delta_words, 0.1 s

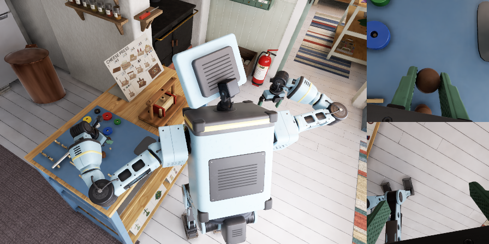R 546 953 954, 0 100 1, 98 -1 21, 110. L -357 1005 718, 32 87 39, 77 0 -64, 30. Base. Camera 1892, 3 76 65, 100 -4 0

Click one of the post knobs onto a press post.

R right 0 L right 10 up 48 away 14 tipaway 0 close 9 B500500500
